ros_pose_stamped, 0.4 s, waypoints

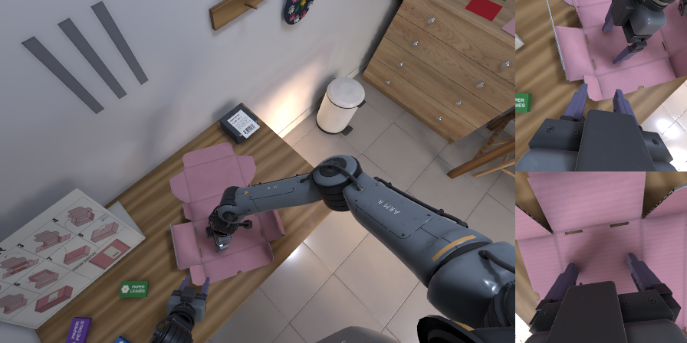R 366 79 18, 2 30 -95, 100 -6 0, 93. L 240 167 105, 50 -24 -83, -49 -87 -5, 50. Base. Camera 212 -21 927, 34 -14 -93, -38 -93 0
right_pose: {position: {x: 0.3659, y: 0.0791, z: 0.0184}, orientation: {x: -0.719, y: -0.678, z: -0.112, w: 0.105}}
right_gripper: {position: 0.0935}
left_pose: {position: {x: 0.2404, y: 0.1675, z: 0.1048}, orientation: {x: 0.924, y: -0.251, z: 0.284, w: 0.052}}
left_gripper: {position: 0.0496}
base: {forward: 0.0000, left: 0.0000, turn_left: 0.000}

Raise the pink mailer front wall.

right_pose: {position: {x: 0.3640, y: 0.0789, z: 0.0136}, orientation: {x: -0.718, y: -0.679, z: -0.112, w: 0.106}}
right_gripper: {position: 0.0936}
left_pose: {position: {x: 0.2233, y: 0.1817, z: 0.0759}, orientation: {x: 0.924, y: -0.029, z: 0.376, w: 0.065}}
base: {forward: -0.0001, left: 0.0001, turn_left: 0.000}
